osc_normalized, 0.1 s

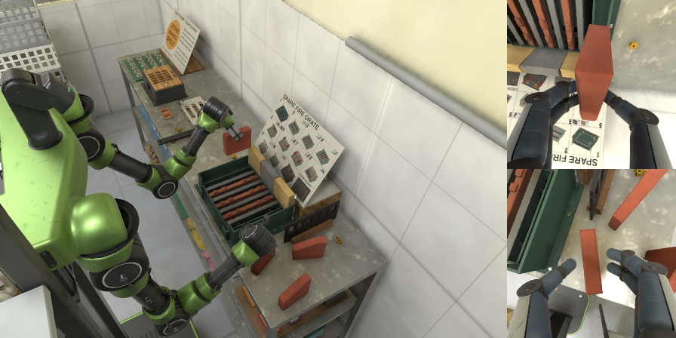R 525 -118 137, 45 14 -88, 39 -92 5, 44, tips 0 -31 145, 12 30 146, -12 30 146. L 649 338 260, 47 -6 -88, 2 100 -5, 24, tips 0 21 145, 12 -20 146, -12 -20 146. Base. Camera 142 -734 1247, 34 62 -71, 88 -48 1

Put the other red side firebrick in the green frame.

[0.000, 0.000, 0.000, 0.000, 0.000, 0.000, 0.30, 0.000, 0.000, 0.000, 0.000, 0.000, 0.000, 0.000, 0.000, 0.000, -0.002, -0.001, -0.036, 0.000, 0.000, 0.000, 0.85, 0.000, 0.000, 0.000, 0.000, 0.000, 0.000, 0.000, 0.000, 0.000, 0.000, 0.000, 0.000]
